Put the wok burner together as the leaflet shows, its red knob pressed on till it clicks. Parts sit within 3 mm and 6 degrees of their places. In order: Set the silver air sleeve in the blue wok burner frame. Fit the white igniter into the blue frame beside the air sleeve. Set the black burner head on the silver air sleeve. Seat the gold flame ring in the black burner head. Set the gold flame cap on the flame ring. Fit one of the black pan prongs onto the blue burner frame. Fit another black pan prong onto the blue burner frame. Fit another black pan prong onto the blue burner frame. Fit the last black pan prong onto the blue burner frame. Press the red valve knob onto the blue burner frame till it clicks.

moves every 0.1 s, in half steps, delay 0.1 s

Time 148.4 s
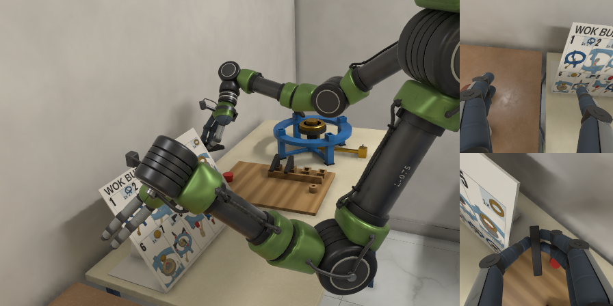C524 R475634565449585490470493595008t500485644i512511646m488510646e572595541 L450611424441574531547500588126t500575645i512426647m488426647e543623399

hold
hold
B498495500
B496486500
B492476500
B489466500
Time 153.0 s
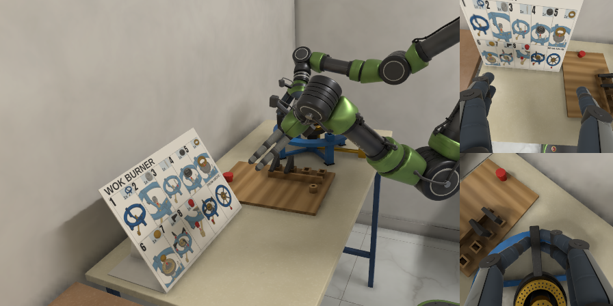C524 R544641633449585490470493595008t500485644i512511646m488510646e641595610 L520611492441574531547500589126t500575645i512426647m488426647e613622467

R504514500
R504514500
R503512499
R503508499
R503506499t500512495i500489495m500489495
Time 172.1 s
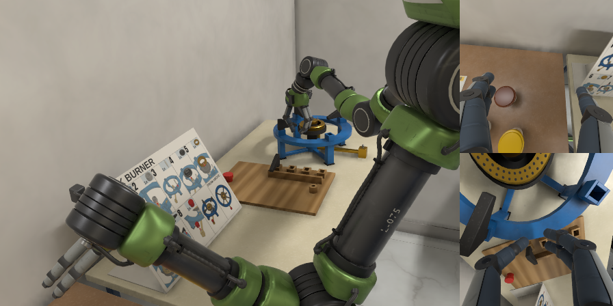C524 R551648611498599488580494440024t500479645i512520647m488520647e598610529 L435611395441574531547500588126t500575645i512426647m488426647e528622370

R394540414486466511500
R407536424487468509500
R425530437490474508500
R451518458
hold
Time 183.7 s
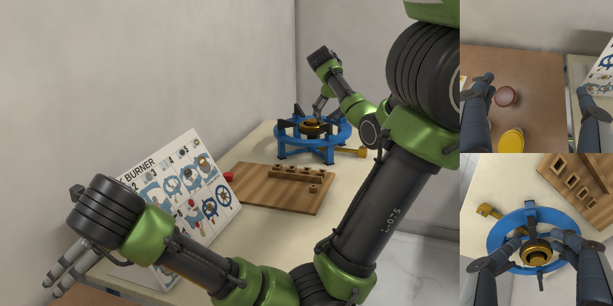C524 R581635611487597519404493471047t500467645i512531647m488531647e601615522 L435611395441574531547500588126t500575645i512426647m488426647e528622369

R379516456541558530500
R378528453541562550500
R388532457534564564500
R402530464520568575500
R415528470507570580500
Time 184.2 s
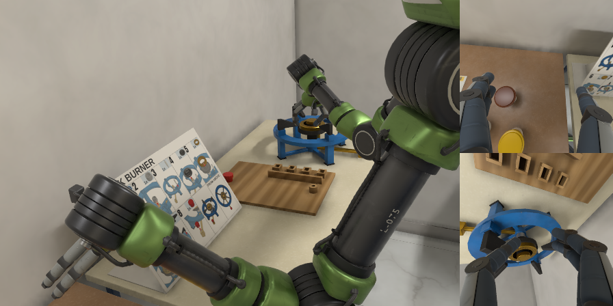C524 R560637605480587545403475504049t500466645i512533647m488533647e596619513 L435611395441574531547500588126t500575645i512426647m488426647e528622370

R427526473494572581500
R432524475483572580500
R436522477472574575500
R437522480462576568500
R437520480453578560500
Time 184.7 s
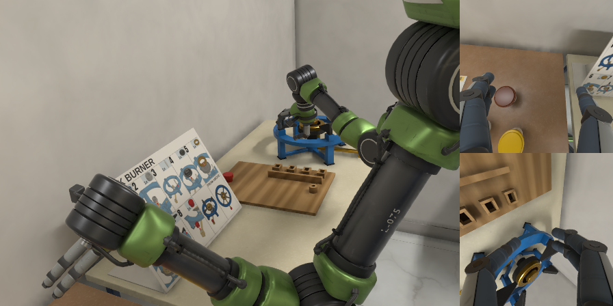C524 R544642600464573558438434544049t500466645i512533647m488533647e597622508 L435611395441574531547500588126t500575645i512426647m488426647e528622370

R434522481445578552500
R430522479437576542500
R425522481430574532500
R417524480422570517500
R411526479417562504500
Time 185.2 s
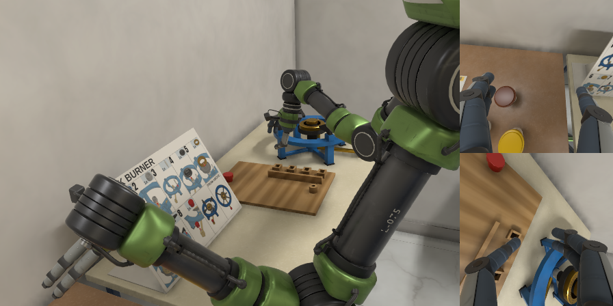C524 R531647597466580550493445583049t500466645i512533647m488533647e594618514 L435611395441574531547500588126t500575645i512426647m488426647e528622369

R409526478420552492500
R410526476428544485500
R409526474440548486500
R401530466461564498500
R393534460481582509500
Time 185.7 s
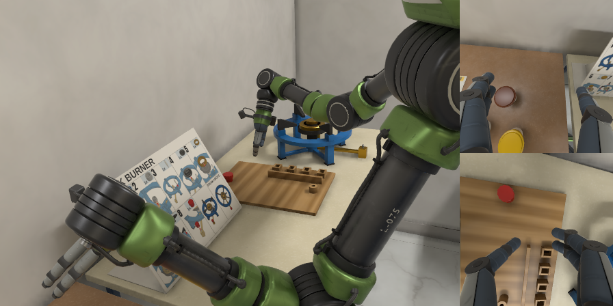C524 R514653593482597516526489596049t500466645i512533647m488533647e579600530 L435611395441574531547500588126t500575645i512426647m488426647e528622369

R389540458498596514500
R391538459505596518500
R407534464509586515500
R427526473508566512500
R455514484507542510500
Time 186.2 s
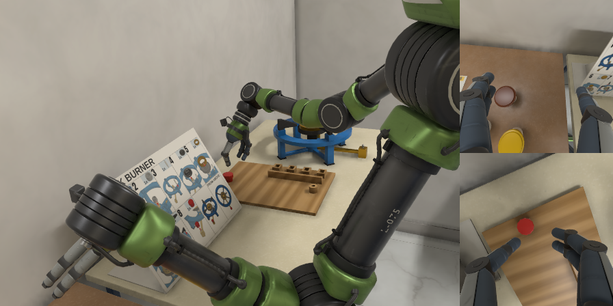C524 R494660586485597518573499568049t500466645i512533647m488533647e574602524 L435611394441574531547500588126t500575645i512426647m488426647e528622369

hold
hold
R501500498
hold
hold
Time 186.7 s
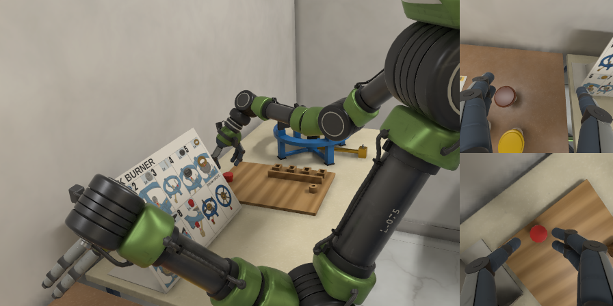C524 R488661584485596524584500554049t500466645i512533647m488533647e573604519 L435611395441574531547500588126t500575645i512426647m488426647e528622369

R503522503500500500500
R503542508
R505556509
R504556506
R504544502
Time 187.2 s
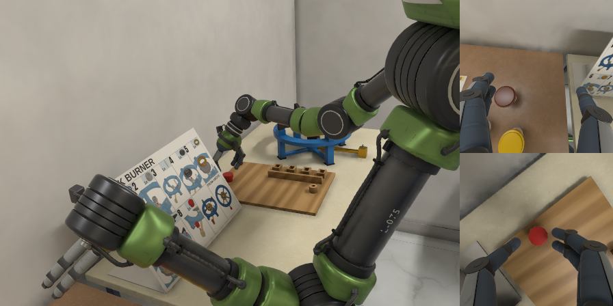C524 R488666585485596523584500554049t500466645i512533647m488533647e572603520 L435611395441574531547500588126t500575645i512426647m488426647e528622369

R503532499
R503520497
hold
hold
Rt500504500i500496500m500496500
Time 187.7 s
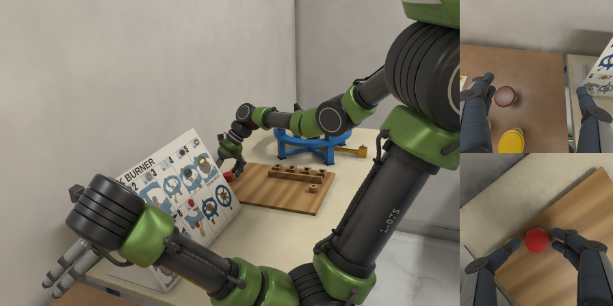C524 R488673585485596524584500554049t500466645i512533647m488533647e572602521 L435611395441574531547500588126t500575645i512426647m488426647e528622369

Rt500505500i500495500m500495500
Ri500495500m500495500
Rt500505500i500495500m500495500
Rt500505500i500495500m500495500
Rt500505500i500495500m500495500
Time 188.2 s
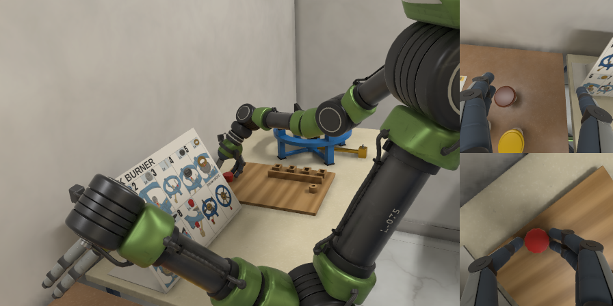C524 R488673585485596524584500554039t500471645i512527647m488527647e572602521 L435611395441574531547500588126t500575645i512426647m488426647e528622369

Rt500505500i500495500m500495500
Rt500499500i500498500m500494500
Rt500503499i500497499m500497499
Rt500508497i500494498m500495498
Rt500514496i500491497m500492497
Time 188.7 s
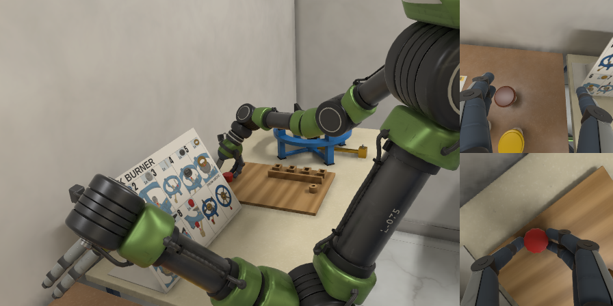C524 R488673585485596524584500554032t500474645i512523647m488522647e572602521 L435611395441574531547500588126t500575645i512426647m488426647e528622369

Rt500514496i500491497m500491497
Ri500490497
Rm500490497
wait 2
R508476502
R520456505500502500500
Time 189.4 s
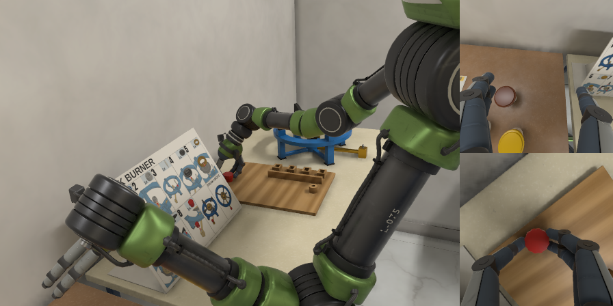C524 R488673585485596524584500554029t500476645i512523646m488523647e572602521 L435611395441574531547500588126t500575645i512426647m488426647e528622369

R550434512500504500500
R579424519500506500500
R609420526500508500500
R625422531500510500500
R634428533500510500500
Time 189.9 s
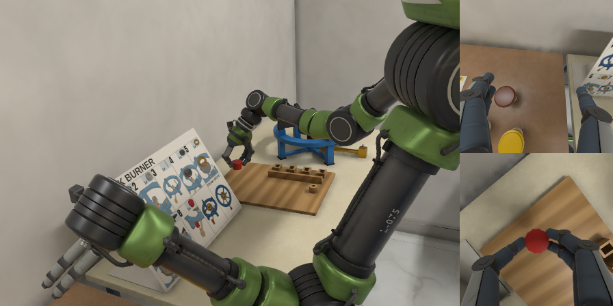C524 R499661588485596524586500551029t500476645i512523646m488523647e579608519 L435611395441574531547500588126t500575645i512426647m488426647e528622369

R636434534501512498500
R638438535499512497500
R640440536499512497500
R643442535498510499500
R643444535500510500500
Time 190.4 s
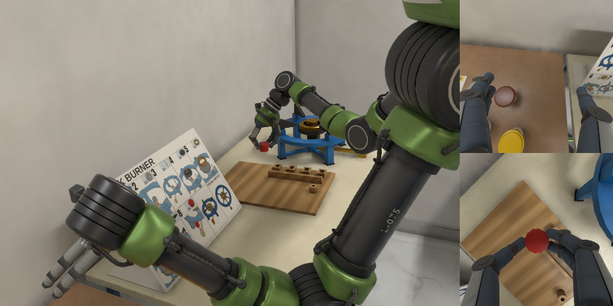C524 R525649595488596525589500545029t500476645i512523646m488523647e591615517 L435611395441574531547500588126t500575645i512426647m488426647e528622369

R643446535500510500500
R643446535501512498500
R643448535501512498500
R644450535499512497500
R644454535498512499500
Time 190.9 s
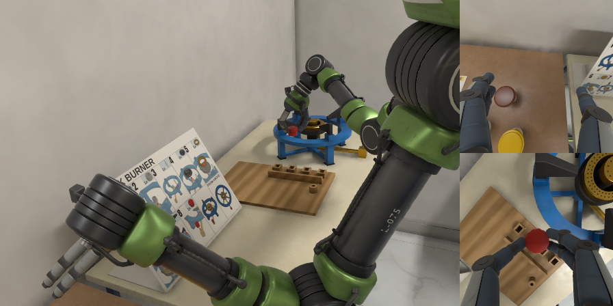C524 R551639602489596526592500538029t500476645i512523646m488523647e602618519 L435611395441574531547500588126t500575645i512426647m488426647e528622369

R645458538500510500500
R648464537500512500500
R648470537500510500500
R649480535501512498500
R649490535501512498500
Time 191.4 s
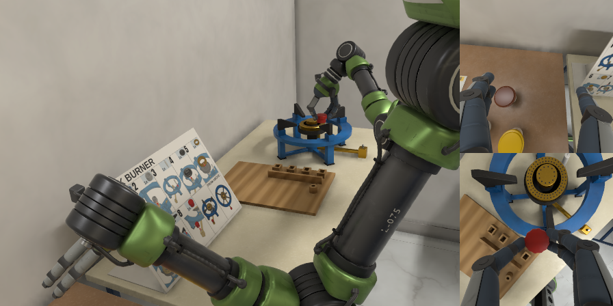C524 R579632609491596526595500532029t500476645i512523646m488523647e612617523 L435611395441574531547500588126t500575645i512426647m488426647e528622369

R648506537501512498500
R644524535500512500500
R634552533500510500500
R621576529500510500500
R597604523
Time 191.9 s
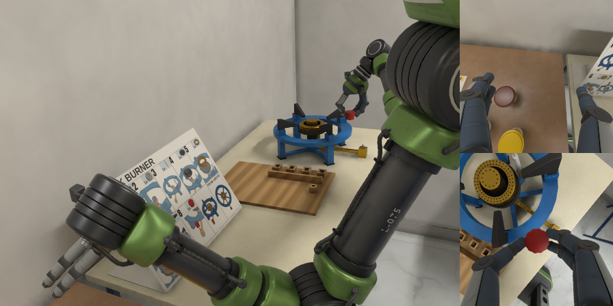C524 R608638617493596527597500524029t500476645i512523646m488523647e624615526 L435611395441574531547500588126t500575645i512426647m488426647e528622369

R574620516501506498500
R549622509
R530608503
R515574500
R508542497
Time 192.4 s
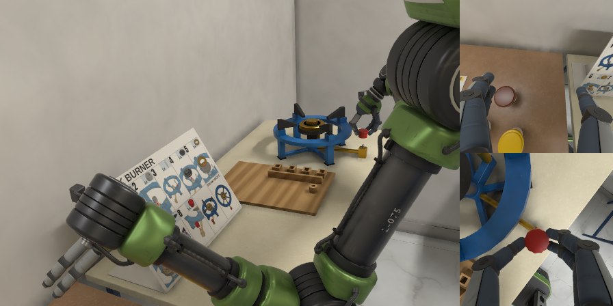C524 R617657619494596527598500522029t500476645i512523646m488523647e627616524 L435611395441574531547500588126t500575645i512426647m488426647e528622370

R503516497
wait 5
R499498497
hold
hold
hold
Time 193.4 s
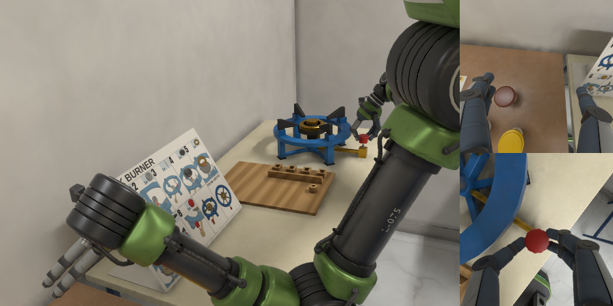C524 R618661619494596527598499522029t500476645i512523646m488523647e627617523 L435611395441574531547500588126t500575645i512426647m488426647e528622370

R500502496501500503500
R500506496
R500510496
R501512498
R501514498
R501514498
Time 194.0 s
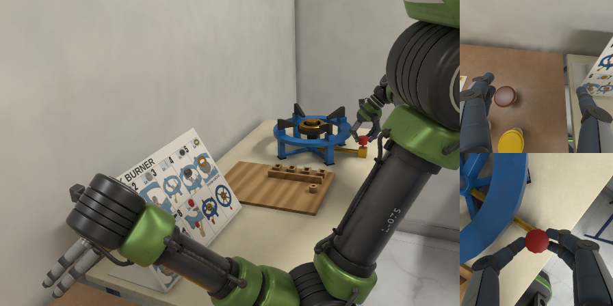C524 R617663619493596528598501522029t500476645i512523646m488523647e627617522 L435611395441574531547500588126t500575645i512426647m488426647e528622370

R501514498
R501514498
R501516498
R501512498
hold
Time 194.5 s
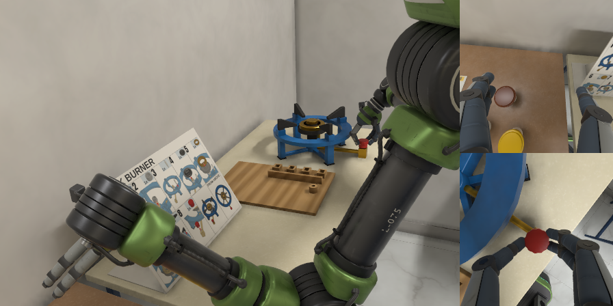C524 R618666619494596528598500522029t500476645i512523646m488523647e627617522 L435611395441574531547500588126t500575645i512426647m488426647e528622370

hold
hold
Rt500521492i500482494m500482494
R499504497t500533483i500472488m500472488
R499510497t500536480i500469486m500469486
R499516497t500536481
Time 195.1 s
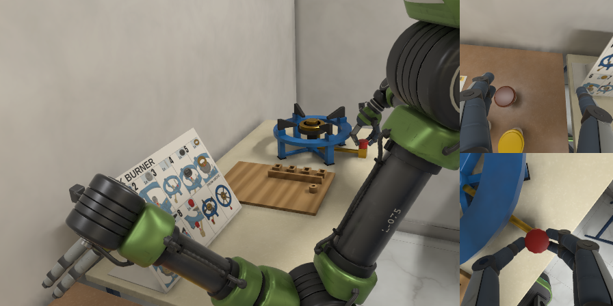C524 R617666619494596528598500522028t500478644i512523646m488522646e627618522 L435611395441574531547500588126t500575645i512426647m488426647e528622370

R501520498i500468486m500469486
R501520498
R501520498
hold
hold
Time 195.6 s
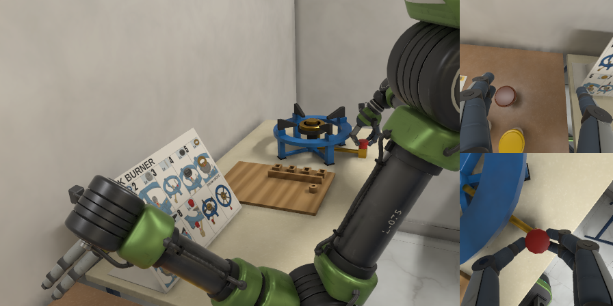C524 R617667619494596529598500522027t500478644i512523646m488522646e627617522 L435611394441574531547500588126t500575645i512426647m488426647e528622370

R501526498
R501534498
R501540498
R502546496t500535481i500469487m500470487
R501546498
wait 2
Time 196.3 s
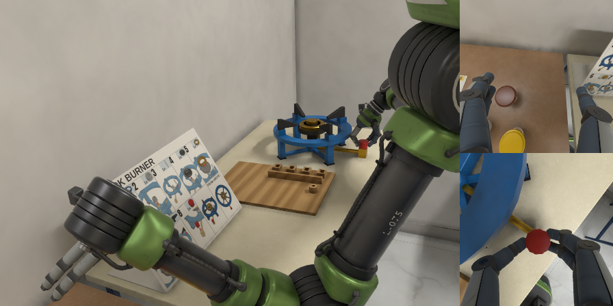C524 R617667619493595530598500522026t500479643i512524645m488522646e627618522 L435612393441574531547500588126t500575645i512426647m488426647e528622370

hold
R505526498
R505514498
R505500498
R505490498
R505488498
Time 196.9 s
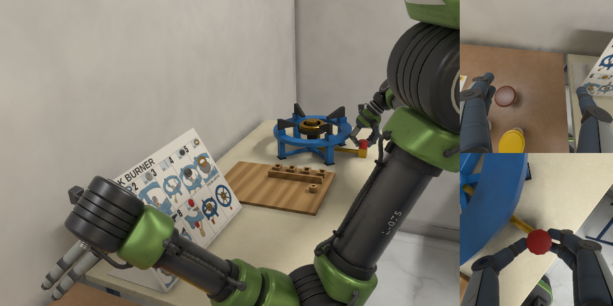C524 R617668619493595529598500522026t500480642i512525646m488522646e627618521 L435612394441574531547500588126t500575645i512426647m488426647e528622370

hold
hold
hold
hold
R501494498500500500500t500526488i500475491m500476490
R499496497t500509497i500491498m500492497
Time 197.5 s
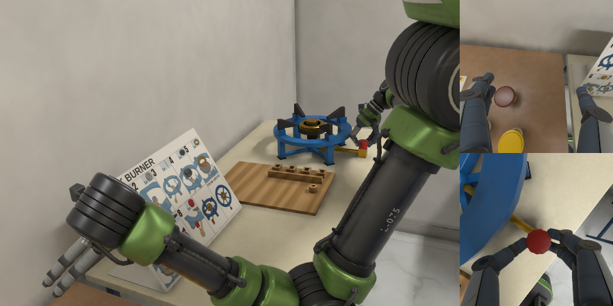C524 R617667619493596528598501522026t500480642i512525646m488522647e627618521 L435611395441574531547500588126t500575645i512426647m488426647e528622369

Rt500499500i500501500m500501500
Rt500498500i500502500m500502500
Rt500497500i500503500m500503500
Rt500497500i500503500m500504499
Rt500492501i500506500m500509499
Rt500493502i500504500m500509499
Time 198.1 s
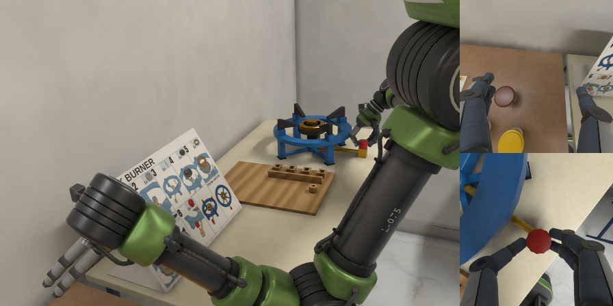C524 R617667619493596528598501521036t500475643i512529646m488527647e627618521 L435611395441574531547500588126t500575645i512426647m488426647e528622370

Rt500494502i500502500m500506499
Rt500496502m500501500
hold
Rm500498500
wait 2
R502478496
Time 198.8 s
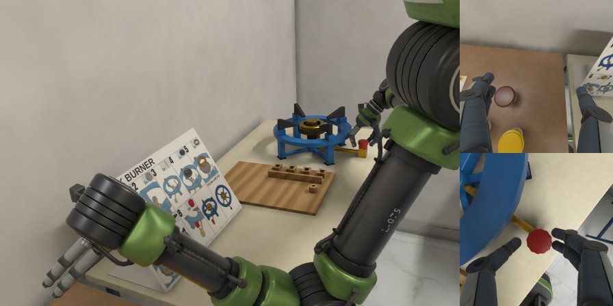C524 R617667619493596528598501522048t500467646i512532646m488532646e627618521 L435611395441574531547500588126t500575645i512426647m488426647e528622370

R502458496
R502426496504500502500
R505400494507500503500
R510382492514498504500
R515372487520496505500
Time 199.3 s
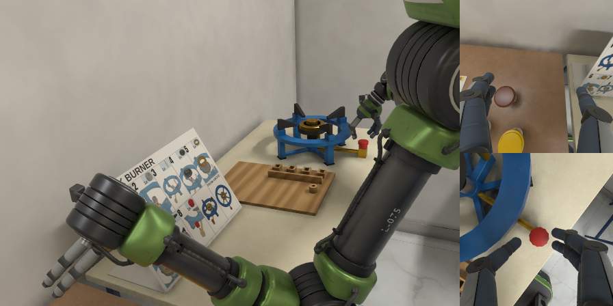C524 R617657618492595530598501522048t500467646i512532646m488532646e627618521 L435611395441574531547500588126t500575645i512426647m488426647e528622370

R520370485526496505500
R520374485529496504500
R520392485526496505500
R515414487522496504500
R510444492
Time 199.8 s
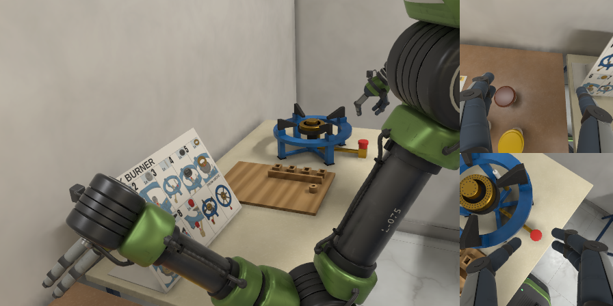C524 R620634617488589544597501524048t500467646i512532646m488532646e629619519 L435611395441574531547500588126t500575645i512426647m488426647e528622370

hold
hold
hold
hold
hold
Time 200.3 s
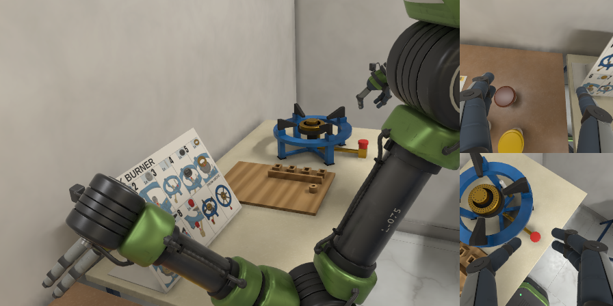C524 R621628616487587548597500525048t500467646i512532646m488532646e630619518 L435611395441574531547500588126t500575645i512426647m488426647e528622370

hold
hold
hold
hold
hold
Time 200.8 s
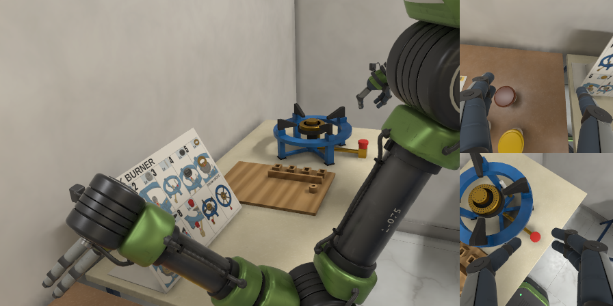C524 R621628616487587548597500525048t500467646i512532646m488532646e630619518 L435611395441574531547500588126t500575645i512426647m488426647e528622370

done
